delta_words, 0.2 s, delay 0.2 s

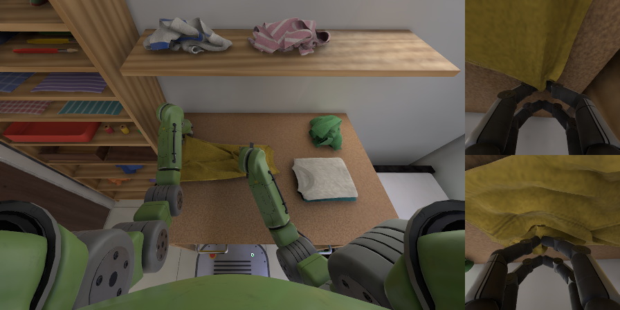R 79 653 431, 6 77 64, -100 0 10, 0, tips 18 -9 144, 18 5 143, -18 5 143, -18 -5 143. L -242 669 566, -5 90 43, -99 0 -12, 0, tips 18 8 146, 18 -6 146, -18 -4 145, -18 5 144. Base. Head 0 57. Camera 1500, 0 84 54, 100 0 0

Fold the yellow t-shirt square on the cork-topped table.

R right 0 tipaway 0t500520489i500473483m500474484r500527484 L away 7 tipaway 0t499475485i500533477m500532479r500469480 B500500500
